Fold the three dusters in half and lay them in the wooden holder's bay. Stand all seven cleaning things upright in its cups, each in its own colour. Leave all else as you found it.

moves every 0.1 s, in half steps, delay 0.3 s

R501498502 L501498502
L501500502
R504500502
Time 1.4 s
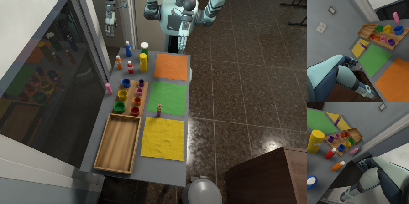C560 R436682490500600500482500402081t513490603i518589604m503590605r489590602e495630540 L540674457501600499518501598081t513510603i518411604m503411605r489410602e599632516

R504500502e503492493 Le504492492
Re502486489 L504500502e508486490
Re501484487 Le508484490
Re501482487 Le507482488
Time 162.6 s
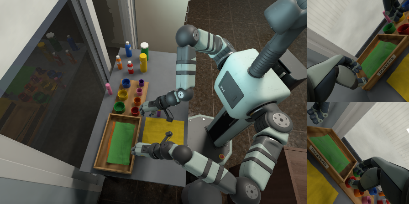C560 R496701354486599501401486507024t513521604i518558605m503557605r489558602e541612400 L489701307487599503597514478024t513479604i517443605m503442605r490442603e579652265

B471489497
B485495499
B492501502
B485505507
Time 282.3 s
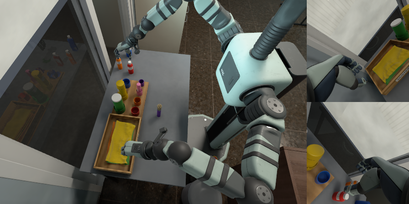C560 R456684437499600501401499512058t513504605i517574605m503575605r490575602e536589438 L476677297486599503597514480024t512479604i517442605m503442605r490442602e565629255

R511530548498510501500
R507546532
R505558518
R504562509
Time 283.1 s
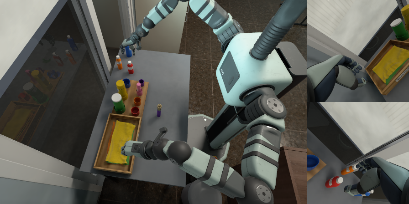C560 R459699454499600500402500522058t513504605i517574605m503575605r490575602e531599447 L476677297486599503597514480024t512479604i517442605m503442605r490442602e565629255

hold
hold
R500504500
R500512500502500499500
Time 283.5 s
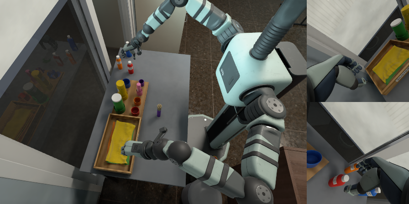C560 R459705454500600500402500522058t513504605i517574605m503575605r490575602e529602447 L476677297486599503597514480024t512479604i517442605m503442605r490442602e565629255

R502524499
R502530499
R502536499
R500538500
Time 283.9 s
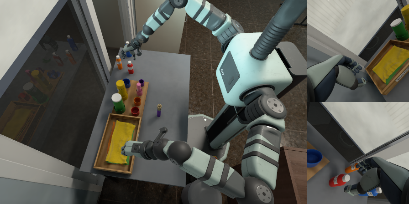C560 R459708454500600500402500522058t513504605i517574605m503575605r490575602e528604447 L476677297486599503597514480024t512479604i517442605m503442605r490442602e565629255

R503540501
R504540502
R503538501
R503534501t500501500i500498500m500498500r500499500
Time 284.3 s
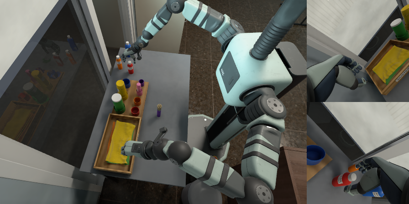C560 R459717454500600500402500522058t513504605i517574605m503575605r490575602e525611446 L476677297486599503597514480024t512479604i517442605m503442605r490442602e565629255

R501524502t500504500i500496500m500496500r500496500
R503516501t500505500m500498500
Rt500500499i500499500r500499500
Rt500499500i500499500m500499500r500499500
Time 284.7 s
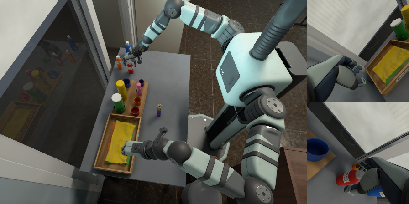C560 R459724454500600500402500522055t513505605i517572605m503573605r490574602e523617446 L476677297486599503597514480024t512479604i517442605m503442605r490442602e565629255

Rt500508500i500495500m500497500
Rt500502500i500499500m500499500
R501500502i500499500m500499500r500499500
R499500503t500499500m500498500r500498500
